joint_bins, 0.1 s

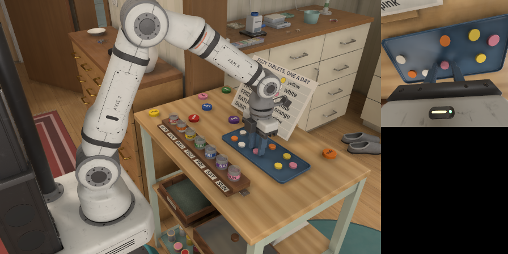R joints 17 19 109 0 52 -13, 517 -142 22, 0 1 -100, -8 -100 -1, 34. Torso joints 319. Base. Camera -87 -713 627, 45 71 -54, 84 -54 -2

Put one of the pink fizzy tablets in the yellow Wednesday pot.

128 128 128 128 128 128 79 128 128 128 128
